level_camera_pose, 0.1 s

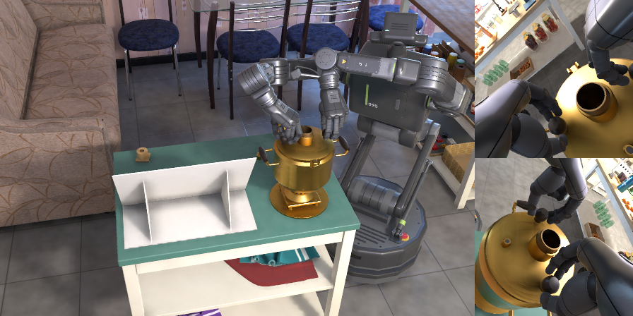R 149 982 1306, -1 100 0, 95 1 -32, 25, tips 15 27 125, 24 68 125, 6 67 125, -10 41 66, -21 39 60. L 281 983 1336, 0 100 0, -21 0 98, 26, tips 15 -27 124, 24 -68 125, 6 -68 125, -10 -40 66, -22 -39 59. Base. Camera 1975, 0 63 77, 100 0 0
R537746576499600500595501468025t500500500i500500500m500500500r500500500l500500500 L570746584500600500479500598026t500500500i500500500m500500500r500500500l500500500 B500500500

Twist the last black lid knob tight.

R537746577499600500586501449020t500503500i500499500m500498500l500500499 L570746584500600500500500600021t500497500i500502500m500502500
